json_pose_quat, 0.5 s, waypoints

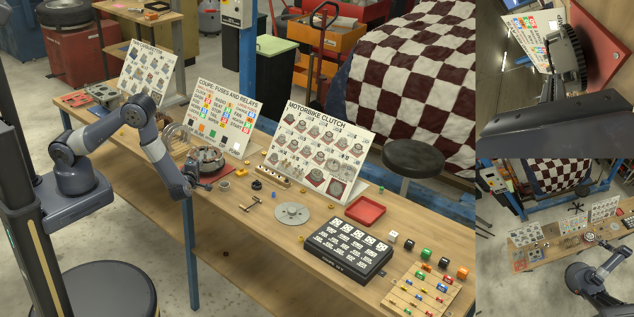R 471 -263 89, 86 51 -7, -7 -3 -100, 2. Base. Camera -509 -1438 1099, 60 59 -55, 70 -72 0
{"arm": {"position": [0.471, -0.263, 0.089], "rotation": [0.593, -0.634, 0.366, -0.335], "gripper": 0.002}, "base": [0.000, 0.000, 0.000]}

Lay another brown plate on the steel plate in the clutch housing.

{"arm": {"position": [0.471, -0.264, 0.078], "gripper": 0.000}}
